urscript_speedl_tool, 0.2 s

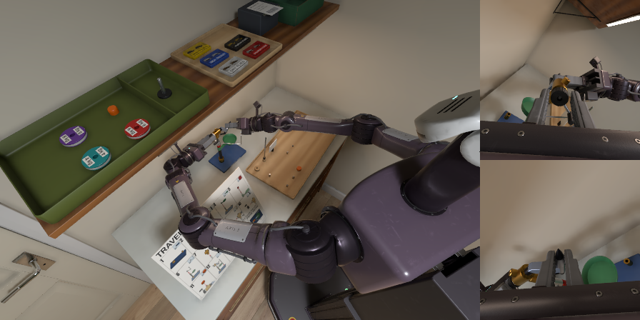R -88 771 750, -89 35 30, 46 71 53, 12. L -165 753 663, 65 0 76, 64 -53 -55, 31. Base. Camera 988, -4 81 58, 100 5 0

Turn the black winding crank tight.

speedl(in_tool([0.000, 0.000, 0.000, 0.00, 0.00, 0.00]), a=5) # right
rq_move(254) # right
speedl(in_tool([0.004, 0.001, -0.033, 0.00, 0.00, -0.49]), a=5) # left
rq_move(183) # left
set_base([0.000, 0.000, 0.00])
